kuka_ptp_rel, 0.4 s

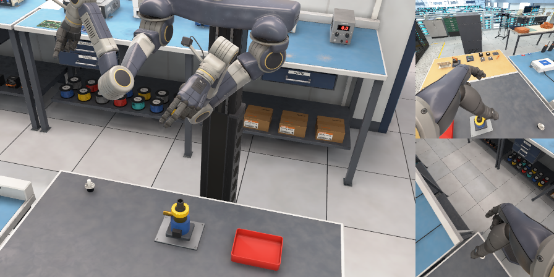R joints 1 79 43 116 -84 -113 46, 320 -483 477, 61 -11 -79, -66 -62 -42, 64, tips 15 -8 124, 15 97 125, 6 44 75, -10 40 67, -22 39 59. L joints -48 57 34 122 -23 -114 17, 468 40 476, 20 -55 -81, -97 -24 -8, 93, tips 15 8 124, 23 -98 126, 6 -102 125, -10 -40 66, -21 -39 59. Torso joints 797. Base. Camera 1399 536 1167, -75 -30 -60, -40 92 4

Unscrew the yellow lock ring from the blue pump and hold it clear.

R: PTP_REL {A1 -20.35, A2 -4.49, A3 12.28, A4 7.35, A5 3.76, A6 15.23, A7 -2.98}
R: GRIP(38.2)
R: SET_thumb({thumb_x 0.2, thumb_y 12.1, thumb_z -0.1})
R: SET_index({index_x 0.0, index_y -9.6, index_z 0.0})
L: PTP_REL {A1 1.95, A2 -14.08, A3 6.20, A4 0.35, A5 17.00, A6 7.73, A7 -15.58}
L: GRIP(69.9)
L: SET_thumb({thumb_x 0.0, thumb_y -6.1, thumb_z 0.4})
L: SET_index({index_x 0.4, index_y 3.9, index_z 0.0})
L: SET_middle({middle_x 0.5, middle_y 5.0, middle_z 0.0})
